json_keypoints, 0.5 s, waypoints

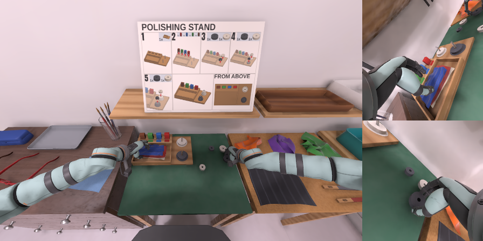R 474 -258 30, 0 9 -100, 100 0 0, 34, tips 13 15 104, 18 63 105, 3 61 105. L 458 180 118, 22 -13 -97, -84 48 -26, 36, tips 13 -15 105, 18 -63 105, 3 -64 105. Base. Head 0 37. Camera 141 0 641, 72 0 -69, 0 -100 0
{"right": {"points": [473.9, -268.5, 149.4, 447.2, -258.3, 29.7, 501.7, -258.3, 29.9], "thumb": [12.7, 14.7, 104.3], "index": [17.6, 62.7, 105.2], "middle": [3.1, 60.8, 105.2]}, "left": {"points": [431.6, 195.2, 234.5, 434.5, 192.9, 111.3, 481.8, 166.2, 125.7], "thumb": [12.9, -14.6, 104.6], "index": [17.6, -63.2, 105.1], "middle": [3.3, -63.5, 105.2]}, "base": [0.0, 0.0, 0.000], "head": [-0.002, 0.650]}

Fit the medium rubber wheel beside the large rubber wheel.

{"right": {"points": [474.2, -228.5, 169.4, 454.4, -218.3, 49.8, 494.6, -218.3, 49.9], "thumb": [12.9, 29.2, 101.9], "index": [17.7, 53.2, 103.1], "middle": [3.3, 57.6, 104.2]}, "left": {"points": [431.4, 194.1, 234.6, 434.3, 192.9, 111.4, 481.8, 166.6, 125.5], "thumb": [13.1, -14.1, 104.6], "index": [17.6, -63.7, 105.1], "middle": [3.3, -63.6, 105.2]}, "base": [-0.4, 0.0, 0.000]}
